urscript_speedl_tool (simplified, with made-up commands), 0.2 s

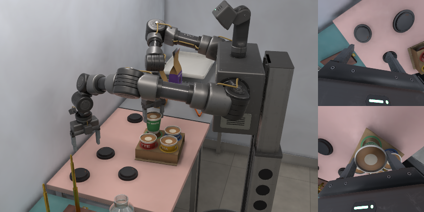R -22 906 1577, 0 100 0, 85 0 52, 82. L -306 901 1331, 0 100 0, 85 0 53, 94. Base. Camera 1058, 0 47 88, 100 -1 0

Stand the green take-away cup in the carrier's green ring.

right: speedl(in_tool([0.000, -0.001, 0.134, 0.00, 0.00, 0.00]), a=5)
right: rq_move(71)
left: speedl(in_tool([0.000, 0.000, 0.000, 0.00, 0.00, 0.00]), a=5)
left: rq_move(38)
set_base([0.000, 0.000, 0.00])
